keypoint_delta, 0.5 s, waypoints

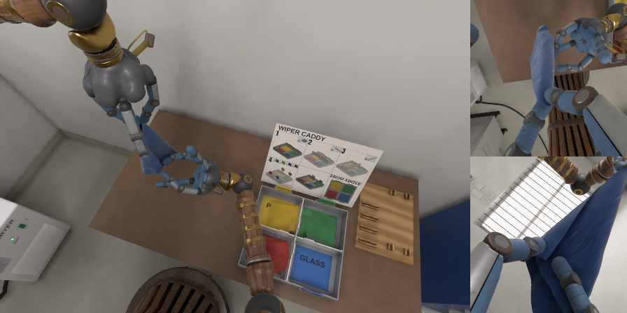R -212 709 342, -85 -52 -2, -3 0 100, 20, tips 0 -20 179, 146 0 157, 0 19 178, -146 0 158. L -229 487 370, 0 100 0, 95 0 30, 0, tips 0 7 178, 115 0 177, -2 -8 179, -116 0 177. Base. Camera 1090, 0 88 48, 100 0 0

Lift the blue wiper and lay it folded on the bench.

R499496504500505484495505493t500500500i500500500m500500500r500500500 L500500500503501501495501498t500471478i500500500m502542465 B500500500
